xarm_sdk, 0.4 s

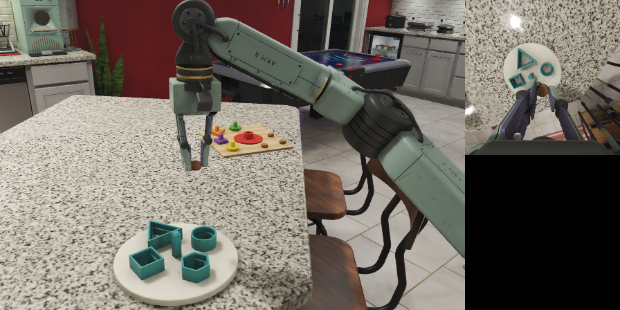R 661 -381 217, 1 0 -100, -100 -9 -1, 21. Base. Camera 736 316 514, -19 -90 -38, -98 20 2
arm.set_servo_cartesian([660.8, -381.1, 217.1, -179.7, 0.2, -84.8])
arm.set_gripper_position(149)
base.move(0.0, 0.0, 0.0)

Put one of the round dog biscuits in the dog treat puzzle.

arm.set_servo_cartesian([660.7, -380.7, 217.3, -179.6, 0.1, -84.8])
arm.set_gripper_position(131)
base.move(39.6, 29.9, -1.3)
